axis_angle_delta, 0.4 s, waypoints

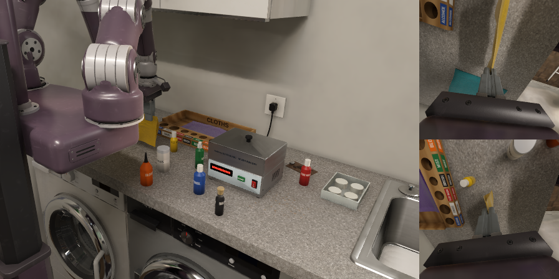R 428 62 145, 7 1 -100, -99 -13 -7, 2. L 405 239 148, 8 1 -100, -99 -12 -8, 2. Base. Camera -429 -779 579, 76 51 -40, 57 -82 5

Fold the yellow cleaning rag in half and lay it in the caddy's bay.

right position: 2.0 -0.8 4.0; rotation: 0.08 -0.99 -0.12 7.3; gripper: 0.0
left position: 2.1 -0.7 3.9; rotation: 0.11 -0.99 -0.11 7.6; gripper: 0.0
base: 0.0 0.0 0.0
